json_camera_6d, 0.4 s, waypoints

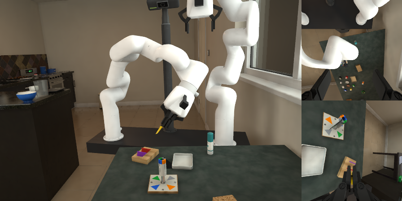R 63 86 873, -54 83 -12, -83 -55 -11, 4. L 200 -289 881, 6 97 22, 96 1 -28, 89. Camera 454, -6 -97 -22
{"right": {"position": [0.063, 0.086, 0.873], "rotation": [0.159, -0.044, -0.986, -0.828, -0.551, -0.109], "gripper": 0.004}, "left": {"position": [0.200, -0.289, 0.881], "rotation": [0.273, -0.226, 0.935, 0.960, 0.005, -0.279], "gripper": 0.089}}

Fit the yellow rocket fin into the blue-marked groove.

{"right": {"position": [0.085, 0.074, 0.835], "rotation": [-0.050, -0.418, -0.907, -0.771, -0.561, 0.301], "gripper": 0.000}, "left": {"position": [0.200, -0.289, 0.880], "rotation": [0.273, -0.226, 0.935, 0.960, 0.006, -0.279], "gripper": 0.089}}
